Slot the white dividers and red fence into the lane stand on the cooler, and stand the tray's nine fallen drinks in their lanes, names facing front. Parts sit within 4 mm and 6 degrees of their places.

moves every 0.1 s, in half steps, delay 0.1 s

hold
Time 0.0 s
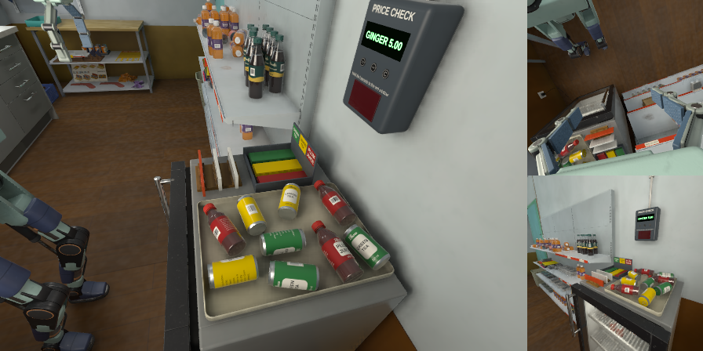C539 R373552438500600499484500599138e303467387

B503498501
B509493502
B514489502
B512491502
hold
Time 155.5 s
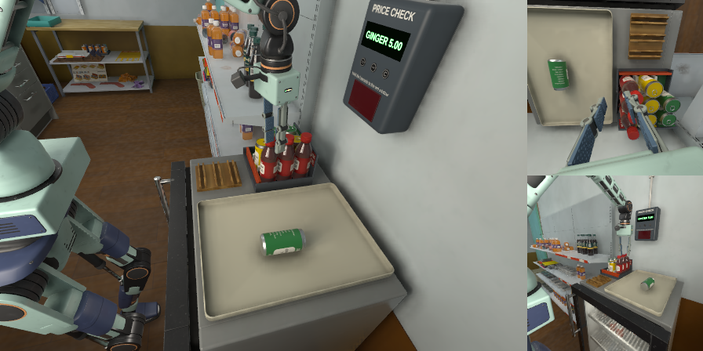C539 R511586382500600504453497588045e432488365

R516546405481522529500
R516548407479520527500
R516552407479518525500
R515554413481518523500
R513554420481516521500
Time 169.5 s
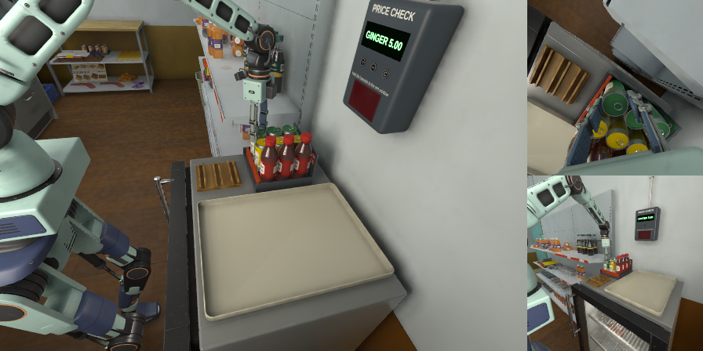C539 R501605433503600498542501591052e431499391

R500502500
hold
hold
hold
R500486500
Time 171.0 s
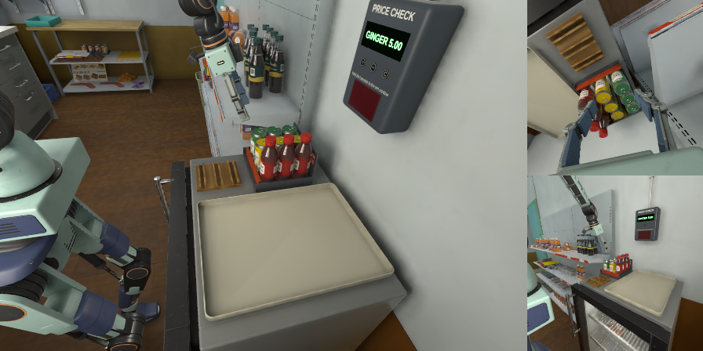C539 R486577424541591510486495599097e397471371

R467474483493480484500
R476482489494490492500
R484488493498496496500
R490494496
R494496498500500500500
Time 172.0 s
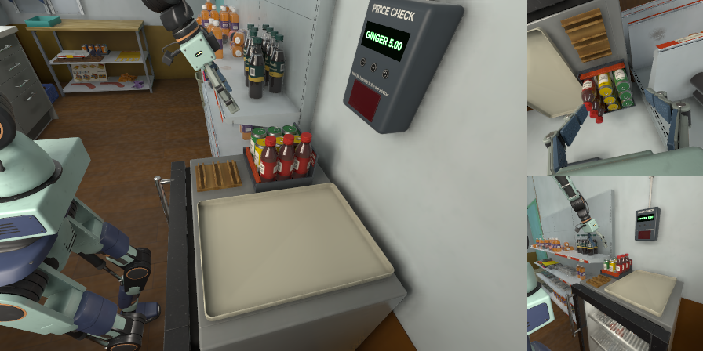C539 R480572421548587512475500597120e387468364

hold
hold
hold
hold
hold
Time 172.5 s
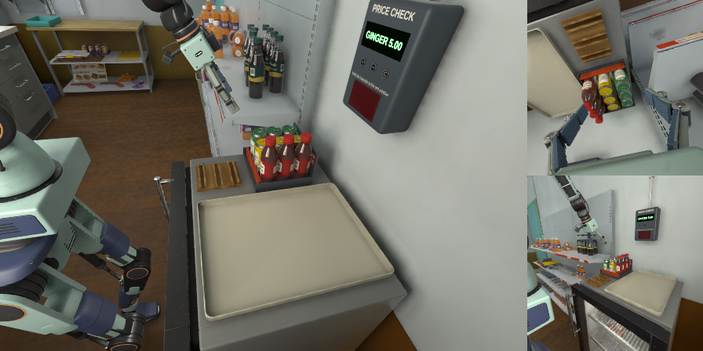C539 R480572421548587512475500597120e387468364

done
